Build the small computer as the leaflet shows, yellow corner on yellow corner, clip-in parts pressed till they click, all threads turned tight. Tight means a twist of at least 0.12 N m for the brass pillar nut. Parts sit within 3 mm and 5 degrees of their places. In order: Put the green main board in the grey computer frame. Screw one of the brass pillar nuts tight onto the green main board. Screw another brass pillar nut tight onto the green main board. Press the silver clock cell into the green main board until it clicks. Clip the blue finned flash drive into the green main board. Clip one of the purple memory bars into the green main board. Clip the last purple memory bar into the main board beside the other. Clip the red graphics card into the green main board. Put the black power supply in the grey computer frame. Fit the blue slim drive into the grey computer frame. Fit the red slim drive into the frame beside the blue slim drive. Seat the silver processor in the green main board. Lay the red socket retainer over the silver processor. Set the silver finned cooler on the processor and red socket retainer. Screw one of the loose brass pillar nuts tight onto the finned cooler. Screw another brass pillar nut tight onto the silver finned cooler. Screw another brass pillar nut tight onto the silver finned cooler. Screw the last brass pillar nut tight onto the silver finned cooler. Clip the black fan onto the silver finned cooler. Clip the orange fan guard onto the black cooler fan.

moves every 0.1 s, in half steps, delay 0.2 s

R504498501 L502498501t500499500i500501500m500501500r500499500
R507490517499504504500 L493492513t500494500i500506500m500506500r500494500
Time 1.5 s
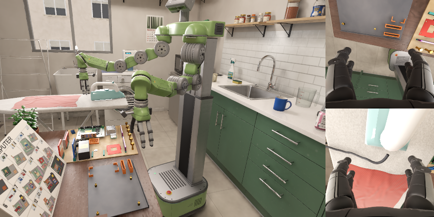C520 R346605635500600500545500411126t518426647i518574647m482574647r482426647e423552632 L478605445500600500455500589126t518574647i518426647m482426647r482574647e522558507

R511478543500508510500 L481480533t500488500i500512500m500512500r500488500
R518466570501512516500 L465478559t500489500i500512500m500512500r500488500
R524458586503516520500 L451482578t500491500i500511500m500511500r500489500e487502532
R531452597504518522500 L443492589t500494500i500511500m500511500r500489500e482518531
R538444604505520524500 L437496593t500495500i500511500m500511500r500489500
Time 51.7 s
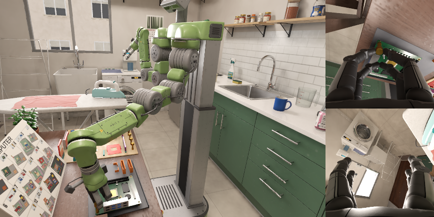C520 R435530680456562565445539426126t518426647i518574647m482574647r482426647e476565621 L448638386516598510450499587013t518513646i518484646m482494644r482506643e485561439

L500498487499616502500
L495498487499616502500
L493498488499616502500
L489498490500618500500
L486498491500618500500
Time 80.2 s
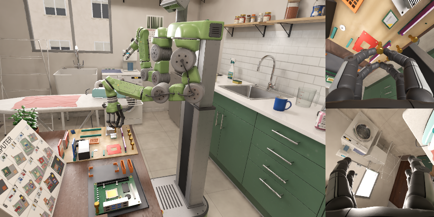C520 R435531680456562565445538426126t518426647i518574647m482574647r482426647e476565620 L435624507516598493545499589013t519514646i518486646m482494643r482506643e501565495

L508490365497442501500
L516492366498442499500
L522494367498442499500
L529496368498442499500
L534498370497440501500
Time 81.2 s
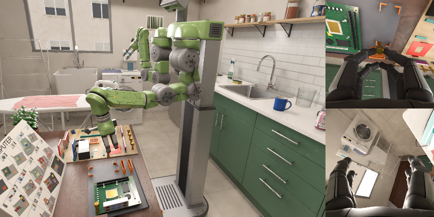C520 R435531680456562565445539426126t518426647i518574647m482574647r482426647e476565621 L446621441515598511447499585013t519514646i518486646m482494643r482506643e502562474

L571500385498444499500
L576502390498446499500
L579502393496448500500
L577506406496454500500
L568512421498462499500
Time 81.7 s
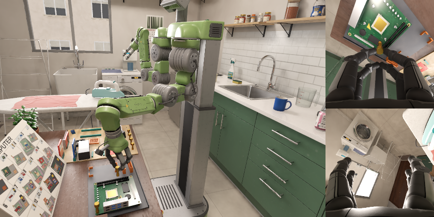C520 R435531680456562565445539426126t518426647i518574647m482574647r482426647e476565621 L464621412509598517413499549013t519514646i518486646m482494643r482506643e505560461

L551520442498472499500
L535524463498480499500
L519518482
hold
hold
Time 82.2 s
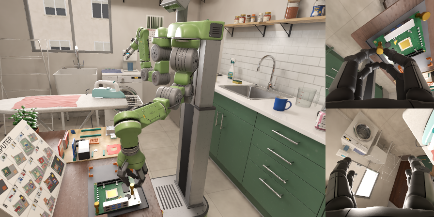C520 R435530680456562565445539426126t518426647i518574647m482574647r482426647e476565620 L477626396504598518403500524013t519514646i518486646m482494643r482506643e508561453

hold
hold
L500500500
hold
hold
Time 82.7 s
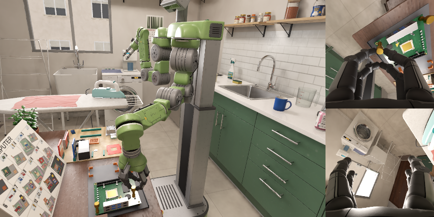C520 R435531680456562565445539426126t518426647i518574647m482574647r482426647e476565620 L477626395504598518403500524013t519514646i518486646m482494643r482506643e508561454

L501498503
hold
hold
B500499500
B499493500
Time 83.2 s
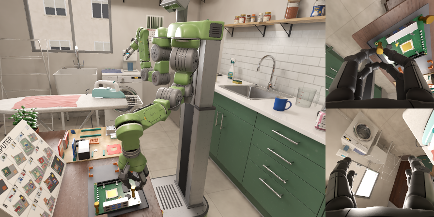C520 R435531680456562565445539426126t518426647i518574647m482574647r482426647e476565620 L477626396504598518403500524013t519514646i518486646m482494643r482506643e508561454

B498481500
B497466500
B496454500
B495446500
B495442500
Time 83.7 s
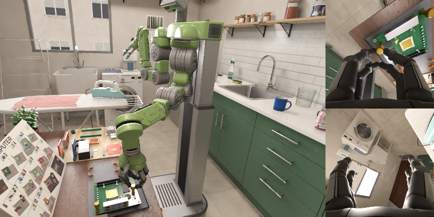C520 R434529687456561566445539427126t518426647i518574647m482574647r482426647e474565633 L476627404504598518403500524013t519514646i518486646m482494643r482506643e506561466

B495442499
B495447499
B496456500
B497469500
B499483500
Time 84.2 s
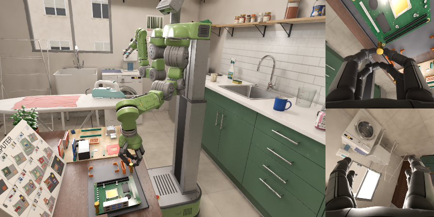C520 R428531719456562565445538426126t518426647i518574647m482574647r482426647e469565660 L469626434505598517403500524013t519514646i518486646m482494643r482506643e501561493

hold
hold
hold
hold
hold
